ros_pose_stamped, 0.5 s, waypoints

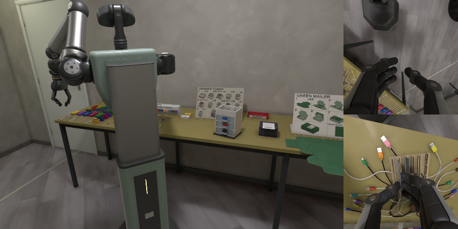R 649 -213 97, 6 8 -99, 53 84 10, 0, tips 0 -8 144, 23 7 146, 0 7 146, -23 7 146. L 399 333 334, 0 1 -100, -1 100 1, 15, tips 0 17 144, 23 -15 146, 0 -16 146, -23 -15 146. Base. Camera -1026 208 659, 87 -37 -32, -41 -91 -4
right_pose: {position: {x: 0.6494, y: -0.2129, z: 0.0966}, orientation: {x: 0.279, y: 0.959, z: 0.048, w: 0.019}}
right_gripper: {position: 0.0000}
right_thumb: {thumb_x: 0.0000, thumb_y: -0.0077, thumb_z: 0.1440}
right_index: {index_x: 0.0230, index_y: 0.0068, index_z: 0.1457}
right_middle: {middle_x: 0.0000, middle_y: 0.0067, middle_z: 0.1462}
right_ring: {ring_x: -0.0230, ring_y: 0.0068, ring_z: 0.1460}
left_pose: {position: {x: 0.3987, y: 0.3326, z: 0.3340}, orientation: {x: -0.006, y: 1.000, z: 0.004, w: 0.002}}
left_gripper: {position: 0.0154}
left_thumb: {thumb_x: 0.0000, thumb_y: 0.0175, thumb_z: 0.1444}
left_index: {index_x: 0.0230, index_y: -0.0152, index_z: 0.1463}
left_middle: {middle_x: 0.0000, middle_y: -0.0156, middle_z: 0.1462}
left_ring: {ring_x: -0.0230, ring_y: -0.0153, ring_z: 0.1463}
base: {forward: 0.0000, left: 0.0000, turn_left: 0.000}

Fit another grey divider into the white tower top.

right_pose: {position: {x: 0.5578, y: -0.2650, z: 0.2646}, orientation: {x: 0.270, y: 0.961, z: 0.054, w: 0.018}}
right_thumb: {thumb_x: 0.0000, thumb_y: 0.0166, thumb_z: 0.1288}
right_index: {index_x: 0.0230, index_y: -0.0062, index_z: 0.1393}
right_middle: {middle_x: 0.0000, middle_y: -0.0076, middle_z: 0.1388}
right_ring: {ring_x: -0.0230, ring_y: -0.0063, ring_z: 0.1393}
left_pose: {position: {x: 0.3984, y: 0.3320, z: 0.3342}, orientation: {x: -0.006, y: 1.000, z: 0.004, w: 0.002}}
left_gripper: {position: 0.0160}
left_thumb: {thumb_x: 0.0000, thumb_y: 0.0176, thumb_z: 0.1443}
left_index: {index_x: 0.0230, index_y: -0.0153, index_z: 0.1463}
left_middle: {middle_x: 0.0000, middle_y: -0.0157, middle_z: 0.1461}
left_ring: {ring_x: -0.0230, ring_y: -0.0161, ring_z: 0.1464}
base: {forward: -0.0005, left: -0.0005, turn_left: -0.001}
